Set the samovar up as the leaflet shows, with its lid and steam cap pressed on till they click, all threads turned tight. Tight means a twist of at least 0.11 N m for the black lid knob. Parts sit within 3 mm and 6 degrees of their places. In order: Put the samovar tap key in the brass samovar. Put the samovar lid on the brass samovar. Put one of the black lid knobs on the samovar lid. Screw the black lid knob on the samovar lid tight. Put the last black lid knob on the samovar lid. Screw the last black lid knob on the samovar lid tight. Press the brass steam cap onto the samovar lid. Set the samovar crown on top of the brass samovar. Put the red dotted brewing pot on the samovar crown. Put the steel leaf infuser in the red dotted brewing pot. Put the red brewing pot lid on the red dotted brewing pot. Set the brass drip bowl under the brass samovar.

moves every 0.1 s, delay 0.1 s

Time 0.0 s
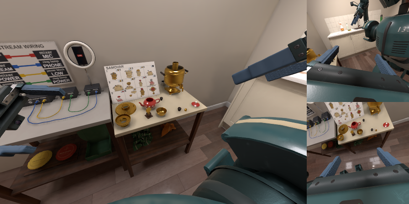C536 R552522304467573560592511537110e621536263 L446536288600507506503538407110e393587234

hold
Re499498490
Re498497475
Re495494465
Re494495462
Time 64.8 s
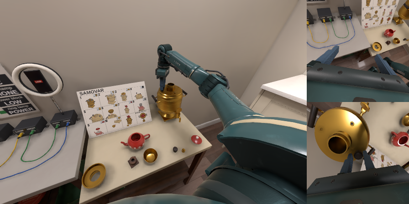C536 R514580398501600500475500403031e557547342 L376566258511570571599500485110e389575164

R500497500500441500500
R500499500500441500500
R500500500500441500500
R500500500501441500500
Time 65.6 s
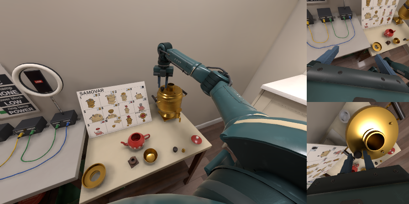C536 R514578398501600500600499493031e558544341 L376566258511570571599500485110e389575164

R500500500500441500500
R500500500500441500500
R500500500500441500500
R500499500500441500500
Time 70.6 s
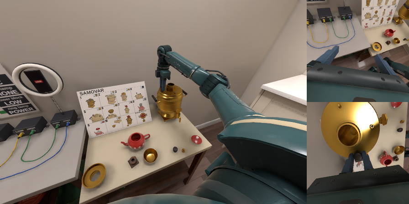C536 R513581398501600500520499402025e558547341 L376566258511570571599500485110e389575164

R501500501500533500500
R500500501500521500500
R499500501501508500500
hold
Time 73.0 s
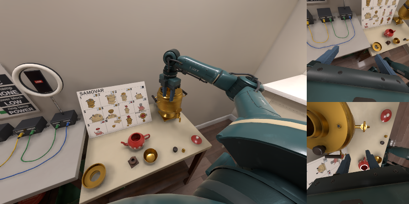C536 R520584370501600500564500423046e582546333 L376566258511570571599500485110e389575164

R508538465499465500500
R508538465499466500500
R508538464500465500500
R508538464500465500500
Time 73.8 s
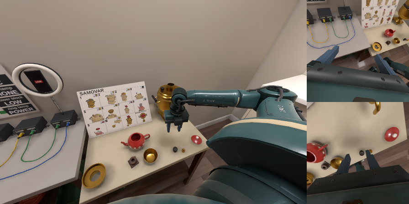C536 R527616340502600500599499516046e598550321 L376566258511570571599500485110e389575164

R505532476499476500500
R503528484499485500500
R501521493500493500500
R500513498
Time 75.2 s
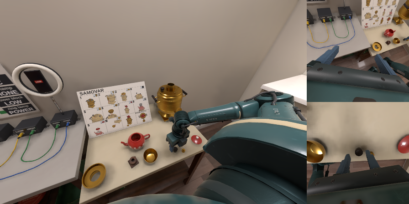C536 R530636329501600500585499552046e599553319 L376566258511570571599500485110e389575164

R500511500
R500509499
R500507500
hold
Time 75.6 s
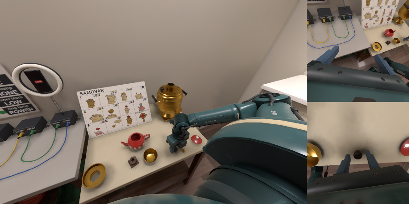C536 R530640329501600500585499552046e598555319 L376566258511570571599500485110e389575164

hold
hold
R500500500500500500492
hold
hold
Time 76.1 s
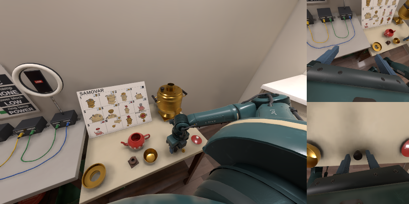C536 R530640329501600500585500552042e598555319 L376566258511570571599500485110e389575164

R500500500500500500492
hold
R500500500500500500492
hold
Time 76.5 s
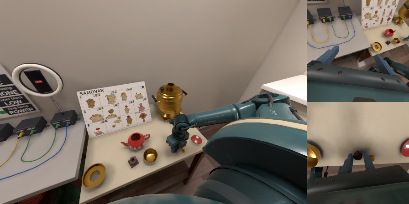C536 R530640329501600500585500552027e598555319 L376566258511570571599500485110e389575164

R500500500500500500492
hold
R500500500500500500492
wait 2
R500489500
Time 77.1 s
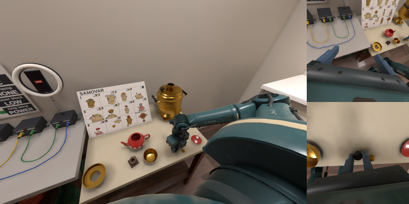C536 R530640329501600500585499552025e598555319 L376566258511570571599500485110e389575164

R501478500
R502468505500498500500
R503462511500494500500
R504460522500490500500
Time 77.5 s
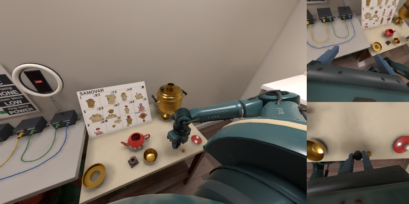C536 R530630331500600500584500554025e600552318 L376566258511570571599500485110e389575164

R506461530500486500500
R507461535500484500500
R507461535500484500500
R507461535500484500500
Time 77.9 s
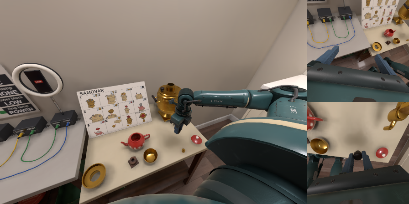C536 R533612344500600500571500570025e602547316 L376566258511570571599500485110e389575164

R507462535500483499500
R508462536500483499500
R508462536500482500500
R507462536501480500500e487496514
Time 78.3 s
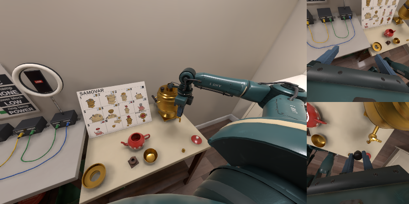C536 R536596359501600499552500585025e600546319 L376566258511570571599500485110e389575164

R507463537501477499500
R507465538501474499500
R506469538500471500500
R506476535500468500500
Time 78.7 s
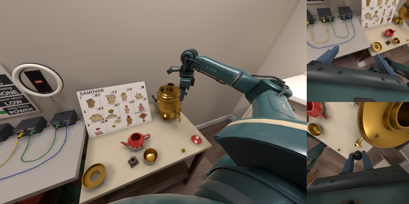C536 R539580375501600499519501598025e593545325 L376566258511570571599500485110e389575164

R504484530501467500500
R503492525501466500500
R502497522501466500500
R501499520501467500500
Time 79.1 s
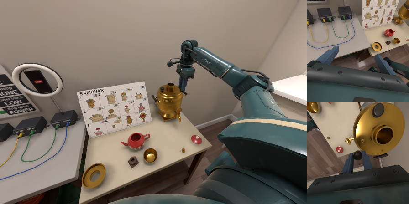C536 R541574387500600499470501595025e585544331 L376566258511570571599500485110e389575164

R501499519501468499500
R501499518501470499500
R501499516501473500500
R502499514500477500500
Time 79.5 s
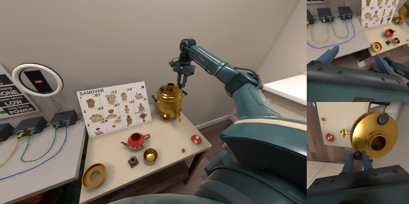C536 R541574395501600500431501572025e579543335 L376566258511570571599500485110e389575164

R501500513500479500500
R501499512501480500500
R501499511501480500500
R501499511500481500500
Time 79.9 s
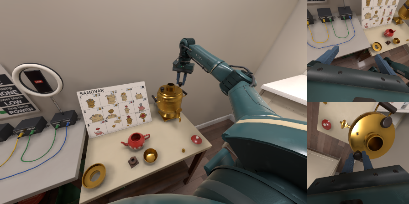C536 R542573401501600500412501547025e574541337 L376566258511570571599500485110e389575164

R500499512500481500500
R501499512500480500500
R501500512501480500500
R501502512501482500500
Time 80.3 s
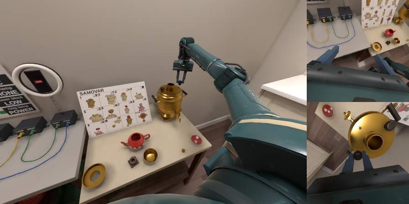C536 R542573405501600499402501520025e569540339 L376566258511570571599500485110e389575164

R501504510500484499500
R500506505500490499500
R500507502
R500507500
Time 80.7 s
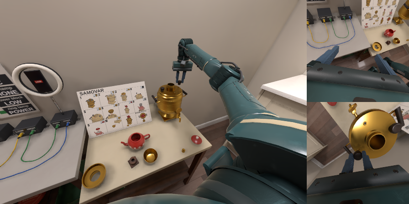C536 R543575409502600500400502501025e565538340 L376566258511570571599500485110e389575164

R500505500
hold
hold
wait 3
R499501499
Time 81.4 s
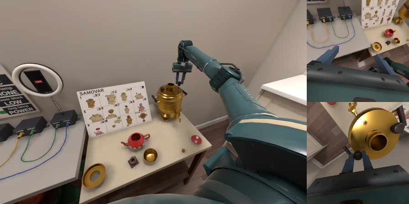C536 R543577409501600500400501501025e565540340 L376566258511570571599500485110e389575164

R497502498500500501500
R497503498
R499504499
R500504500
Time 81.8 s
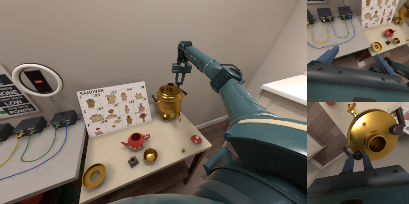C536 R542578408501600500400501501025e566540340 L376566258511570571599500485110e389575164

R500505500
R500506500
R500506500
R500504500
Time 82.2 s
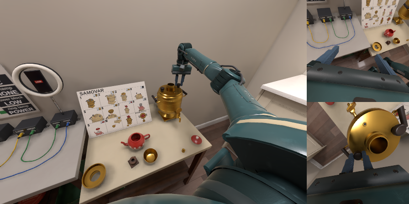C536 R542580408501600500400501501025e566541339 L376566258511570571599500485110e389575164

R500503500
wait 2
R500502500499524500504
R500501500499547500500
R500501500499557500500
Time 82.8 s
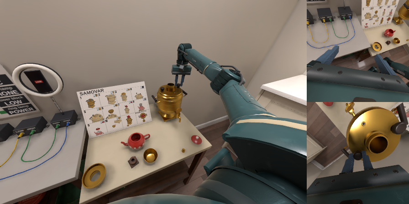C536 R542580408501600500401501514025e566541340 L376566258511570571599500485110e389575164

R500501500500559500500
R500501500500559500500
R500501501499558500500
R500501501499558501500
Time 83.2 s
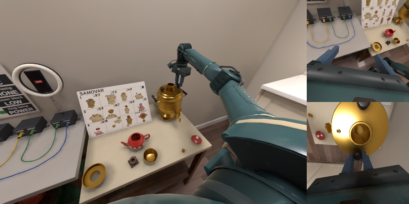C536 R542580408501600500446501584025e566542340 L376566258511570571599500485110e389575164

R500501501500558500500
R500501501500558500500
R500501501500558500500
R500501501500558500500
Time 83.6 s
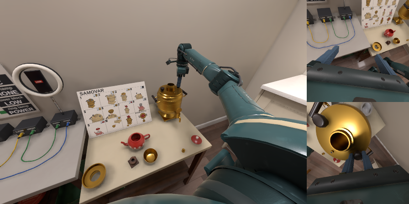C536 R542580409501600500528500596025e565543340 L376566258511570571599500485110e389575164

R500501501499558500500
R500501501499558500500
R500501501500559500500
R500501501500558500500
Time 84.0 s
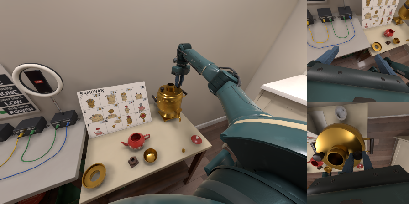C536 R542580409501600499591499541025e565543340 L376566258511570571599500485110e389575164

R500501501500558501500
R500501501500558500500
R500501501500558500500
R500501501500558500500
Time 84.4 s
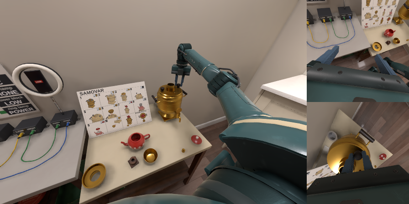C536 R542580409501600499591499458025e564544340 L376566258511570571599500485110e389575164

R500501501500559500500
R500501501500559500500
R500501501500558500500
R500501501500558500500
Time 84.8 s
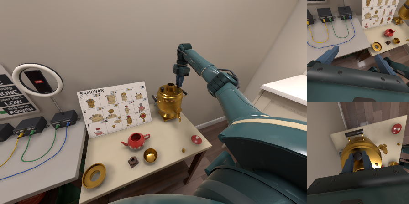C536 R542580409501600500527499404025e564545340 L376566258511570571599500485110e389575164

R500501501500558500500
R500501501500558501500
R500501501500554501500
R500501501500535500500
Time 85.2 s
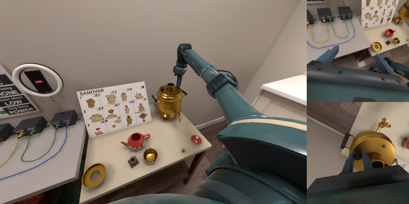C536 R542580408501600500445500417025e564546340 L376566258511570571599500485110e389575164

hold
hold
hold
R500501501500500500510
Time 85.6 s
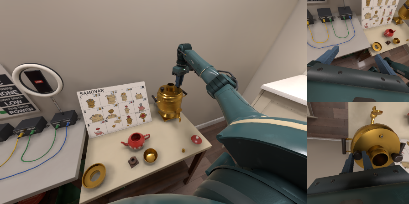C536 R542580408501600500422501437025e564546340 L376566258511570571599500485110e389575164

R500501501500500501506
hold
hold
R500497500500486500500
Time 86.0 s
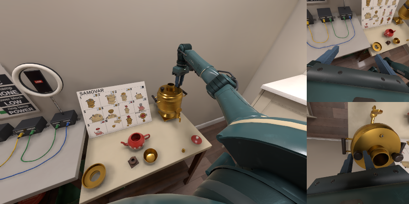C536 R542581408500600500422500438031e564547340 L376566258511570571599500485110e389575164

R500494500500462499500
R500493500500446499500
R500494500501440500500
R500496500501439500500
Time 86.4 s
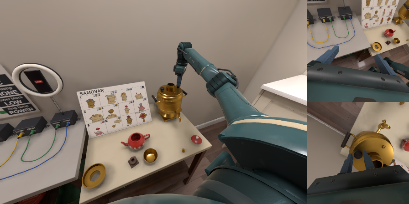C536 R542578409501600499468500405031e563545340 L376566258511570571599500485110e389575164

R500499500500439500500
R500500500500440500500
R499500500501440500500
R500500500501440500500
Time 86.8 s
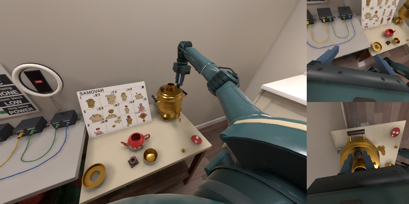C536 R542578408500600500555499416031e564543340 L376566258511570571599500485110e389575164

R500500500500439500500
R500500500500439499500
R500500500501439500500
R500500500501440500500
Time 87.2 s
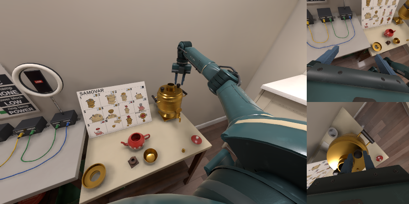C536 R542578408501600499600499490031e564542340 L376566258511570571599500485110e389575164

R500500500500440500500
R500500500500439500500
R500500500501439500500
R500500500501440500500
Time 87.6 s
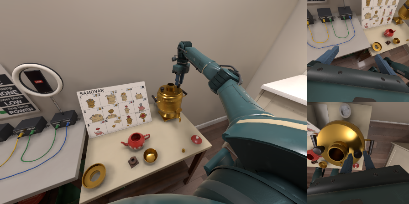C536 R542578408501600500570500572031e565541340 L376566258511570571599500485110e389575164

R500500500500440500500
R500501500500439500500
R500502500500439500500
R500505500500440500500
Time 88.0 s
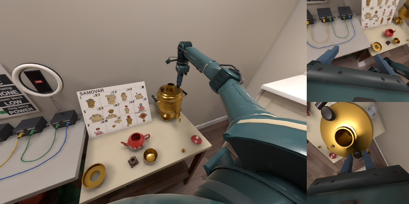C536 R542578408501600500488500599031e565541340 L376566258511570571599500485110e389575164

R500507500501440500500
R500507500501453500494
R500503500500477500500
R500500500500494500494
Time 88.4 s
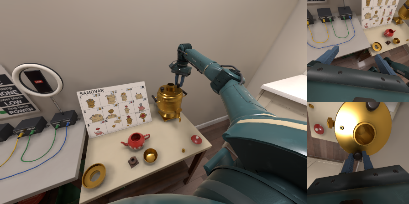C536 R542580409501600500423500564026e566541339 L376566258511570571599500485110e389575164

hold
R500500500500500500494
hold
R499500500500514500500
R500500500499538500500
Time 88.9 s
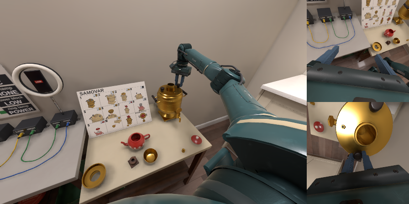C536 R542580408501600500422501563025e566541339 L376566258511570571599500485110e389575164

R500500500499554500500
R500500500500559500500
R500500500500560500500
R500500500500561500500
